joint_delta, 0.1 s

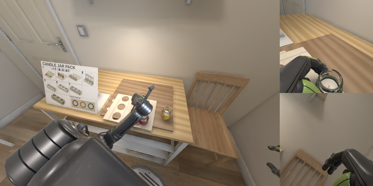R joints 75 99 -108 133 -72 -27 145, 422 -300 143, 71 27 -65, 61 23 76, 47, tips 15 16 124, 24 77 125, 6 77 125, -10 41 66, -21 39 59. L joints 9 15 -17 125 -31 -101 107, 469 283 49, 67 -2 -74, -4 -100 0, 72, tips 15 -3 124, 24 -90 126, 7 -90 125, -10 -41 60, -22 -40 55. Torso joints 343. Base. Head 34 44. Camera 88 45 536, 60 41 -69, 57 -82 0

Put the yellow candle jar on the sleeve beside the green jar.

Rt499501500i500500500r500500500l500500501 L501500501517498485490499t500500500i500499500m500499500r500501505l501500502 B500500500
